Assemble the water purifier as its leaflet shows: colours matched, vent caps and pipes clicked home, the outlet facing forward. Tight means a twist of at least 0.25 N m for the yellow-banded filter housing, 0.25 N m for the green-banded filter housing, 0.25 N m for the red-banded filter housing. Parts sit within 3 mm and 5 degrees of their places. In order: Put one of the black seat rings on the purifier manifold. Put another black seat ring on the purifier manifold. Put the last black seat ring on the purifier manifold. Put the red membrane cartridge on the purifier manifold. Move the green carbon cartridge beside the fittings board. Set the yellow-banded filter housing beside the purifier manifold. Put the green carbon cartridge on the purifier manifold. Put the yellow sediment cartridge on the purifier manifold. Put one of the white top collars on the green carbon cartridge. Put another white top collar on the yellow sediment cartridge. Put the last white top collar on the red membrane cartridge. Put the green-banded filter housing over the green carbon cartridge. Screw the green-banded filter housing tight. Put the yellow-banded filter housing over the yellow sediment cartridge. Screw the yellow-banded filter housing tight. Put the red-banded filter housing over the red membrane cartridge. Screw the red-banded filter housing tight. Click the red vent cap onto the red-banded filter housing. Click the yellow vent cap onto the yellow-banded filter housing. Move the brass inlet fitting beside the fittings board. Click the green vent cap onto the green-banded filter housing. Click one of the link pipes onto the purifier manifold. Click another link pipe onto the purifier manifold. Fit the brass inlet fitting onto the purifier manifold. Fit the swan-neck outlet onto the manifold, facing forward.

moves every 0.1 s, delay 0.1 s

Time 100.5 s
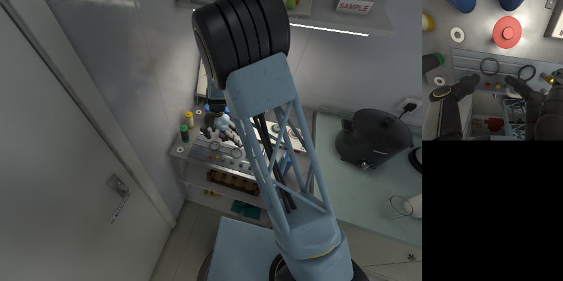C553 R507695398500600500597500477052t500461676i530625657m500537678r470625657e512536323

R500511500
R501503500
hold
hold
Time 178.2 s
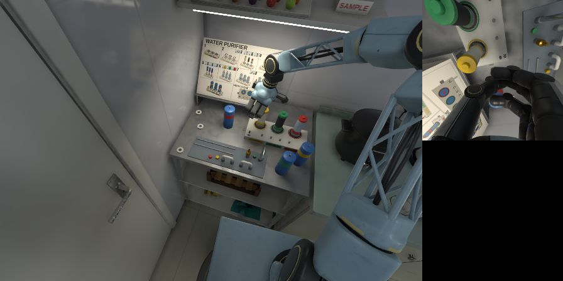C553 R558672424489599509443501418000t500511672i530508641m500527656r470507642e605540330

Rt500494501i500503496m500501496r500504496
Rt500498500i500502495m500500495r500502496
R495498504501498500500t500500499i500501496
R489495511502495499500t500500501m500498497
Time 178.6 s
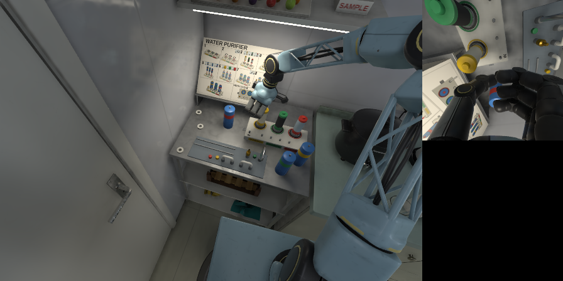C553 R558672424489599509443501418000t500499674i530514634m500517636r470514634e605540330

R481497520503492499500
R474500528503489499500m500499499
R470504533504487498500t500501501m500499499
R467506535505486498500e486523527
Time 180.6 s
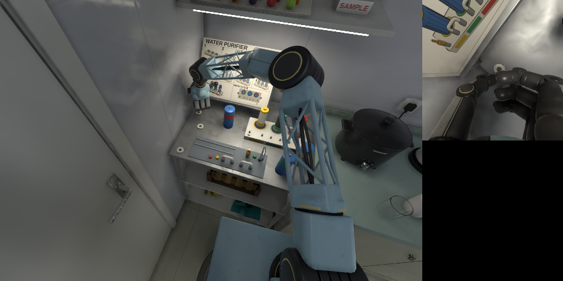C553 R482696463490596527531529409000t500500676i530514632m500514632r470514633e559581367

R500513501e498506502
R501505500
hold
hold
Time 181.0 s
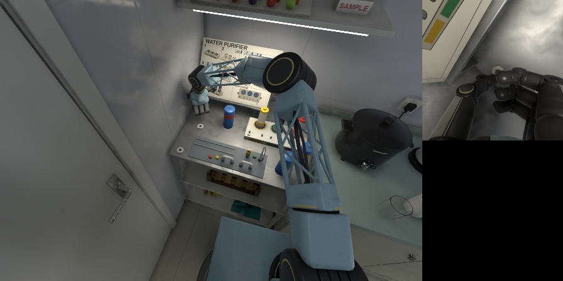C553 R481703463490596528532530410000t500500676i530514632m500514632r470514633e557585368

R501507500
R502514500
R501515501
R500511501
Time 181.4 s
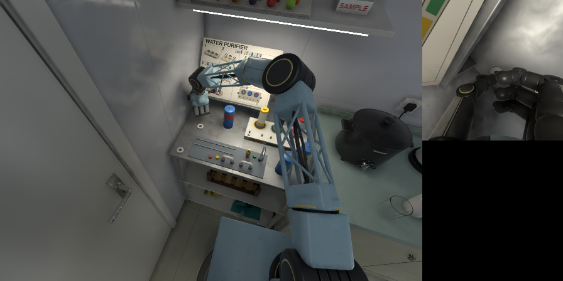C553 R482707463490596528532529410000t500500676i530514632m500514632r470514633e557586369

R500509500
R501507499
R501507499
hold
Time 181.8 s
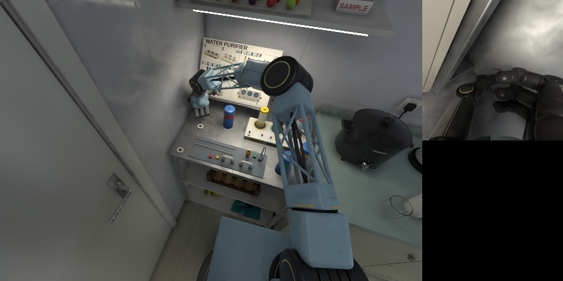C553 R481709464490595528532530410000t500500675i530514632m500514632r470514633e557588369

Rt500500501
hold
R501507498
R504507492
R507507486t500500502
R508507483
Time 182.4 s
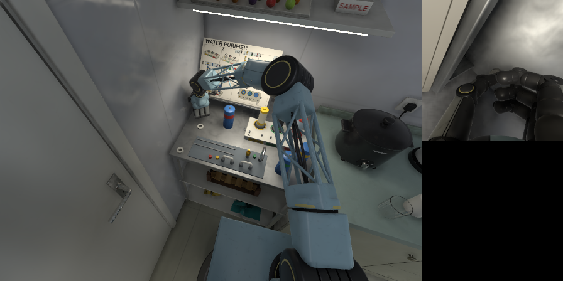C553 R482709463490595529532530410000t500499676i530514632m500514632r470514633e557587369

R508501483t500501500
R508502482t500502499
R508502483
R508502484t500502499
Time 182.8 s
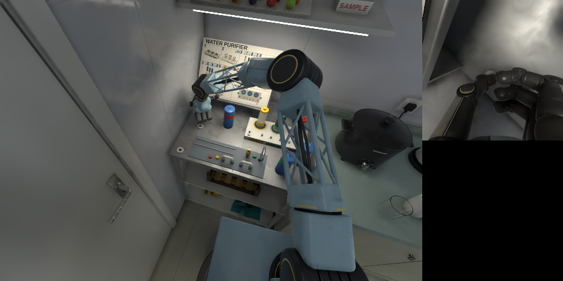C553 R485710456490595529532530410000t500499677i530514632m500514632r470514633e560582367

R506500486t500502499
R504494490
R502487496
R501483499
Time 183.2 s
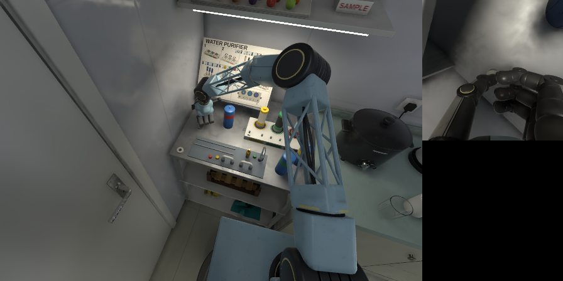C553 R488710450490595528532530410000t500500676i530514632m500514632r470514633e562576365

R500483500t500499500
R500490500
hold
hold
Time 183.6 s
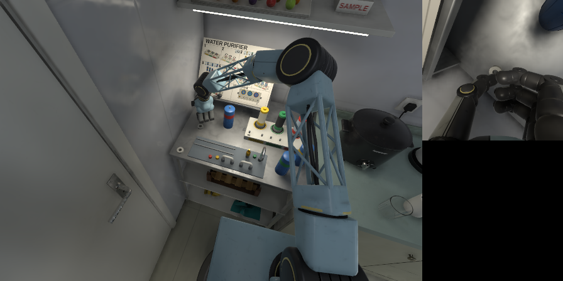C553 R488703450490595528532530410000t500500676i530514632m500514632r470514633e563573363

hold
R498497493
R495495486
R493493480
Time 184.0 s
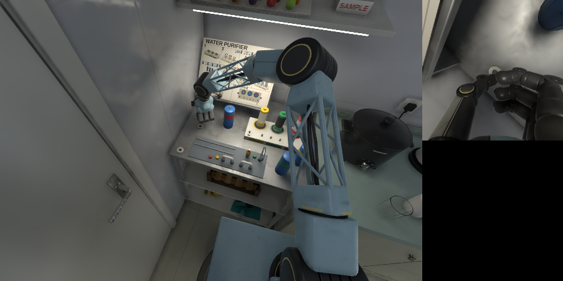C553 R488703449490596528532530410000t500500676i530514632m500514632r470514633e563572363

R492493477e498485493
R493494480
R495495486
R498498492
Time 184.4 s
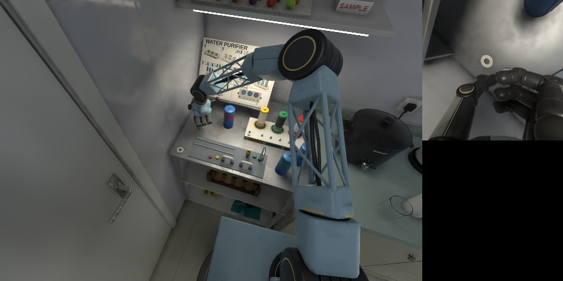C553 R484701440490595528532530410000t500500676i530514632m500514632r470514633e562566360

R500499498
hold
hold
Ri500500501
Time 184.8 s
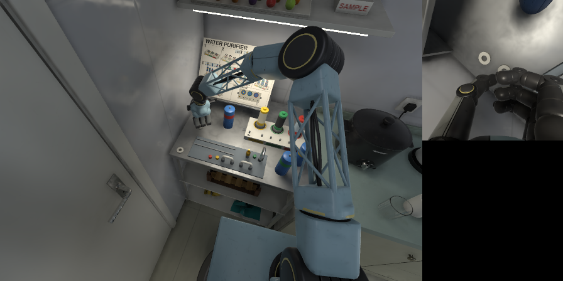C553 R484700438490595528532530410000t500500676i530514632m500514632r470514633e561565359

Rt500487505i500508516m500504513r500508516
Rt500457510i500540540m500524537r500540539
Rt500432507i500582537m500556545r500582537
Rt500421496i500595510m500568531r500595511
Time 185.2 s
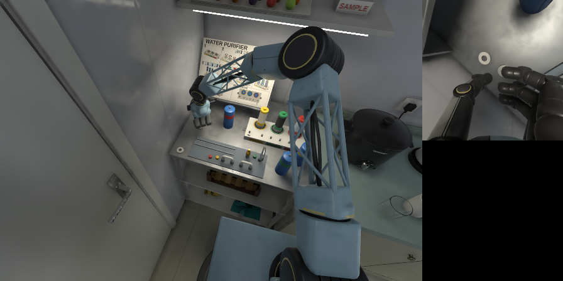C553 R484700438490596528532530410025t500478684i530535663m500526659r470535663e561565359

Ri500572486m500548510r500572486
Rt500465490m500526498
Ri500512491r500510491
Ri500505496
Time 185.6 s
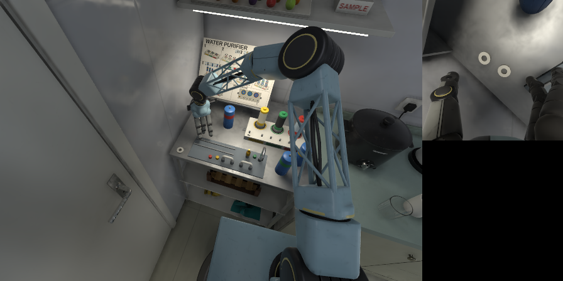C553 R484700438490596528532530410152t500411678i530621660m500587679r470619662e561565359

R500499499t500499499m500499500r500506494
R497496494499502501500t500504499m500494500
R494493489498504502500t500508500m500491500
R492494486497504502500t500510499m500490499
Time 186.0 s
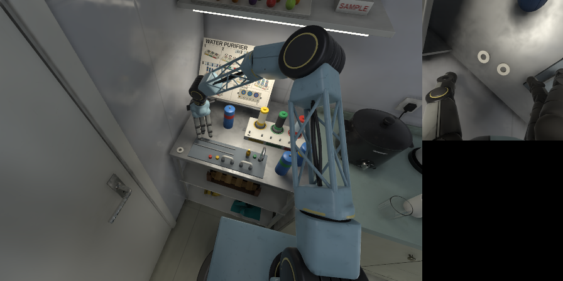C553 R483699437490596527530529409151t500411677i530625657m500585679r470619662e561564359

R492498485497504502500t500510499m500490499
R492500486497504502500t500509499m500490499
R492500485497504502500t500507500m500490500
R492500485497505502500t500507500m500489500
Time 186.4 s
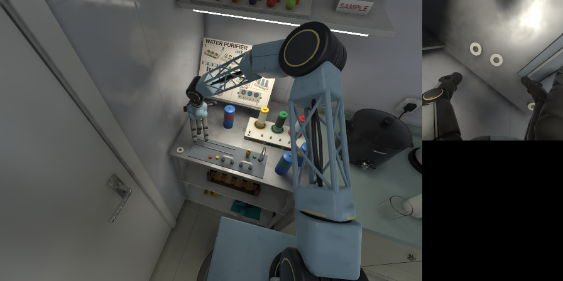C553 R480698430488596524523526406126t500423676i530625657m500572678r470619662e560562357

R492500485497505502500t500507500m500489500
R491500485497504502500t500507499m500488500
R492501485496504502500t500508499m500489500
R492502485496504502500t500508500m500489501
